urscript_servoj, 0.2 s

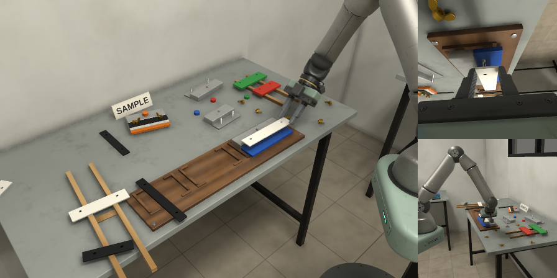R joints 42 33 -14 119 58 59 30, 396 -245 68, 42 50 -76, -76 65 0, 37. Torso joints 535. Camera 481 813 768, 13 -78 -61, -99 -17 0
servoj([0.7339, 0.5801, -0.2415, 2.0772, 1.0173, 1.0272, 0.5309])
rq_move(169)
set_torso([0.535])

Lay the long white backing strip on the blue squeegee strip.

servoj([0.7379, 0.5956, -0.2372, 2.0763, 1.0270, 1.0205, 0.5166])
rq_move(193)
